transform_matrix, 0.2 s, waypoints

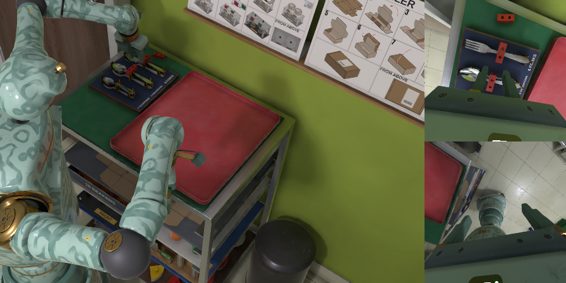R 386 -142 1152, 0 0 -100, 0 -100 0, 110. L 374 588 967, 16 20 -97, 77 -64 0, 31. Base. Camera 300 -908 2225, 17 64 -75, 98 -17 7
right matrix: 1.000 0.000 0.000 0.386 0.000 -1.000 0.000 -0.142 0.000 0.000 -1.000 1.152; gripper: 0.110
left matrix: 0.618 0.770 0.162 0.374 0.744 -0.638 0.198 0.588 0.256 -0.002 -0.967 0.967; gripper: 0.031
base: 0.000 0.000 0.000

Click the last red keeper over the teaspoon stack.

right matrix: 1.000 0.000 -0.001 0.386 0.000 -1.000 0.000 -0.142 -0.001 0.000 -1.000 1.151
left matrix: 0.558 0.818 0.140 0.410 0.790 -0.575 0.212 0.627 0.254 -0.008 -0.967 0.968; gripper: 0.053
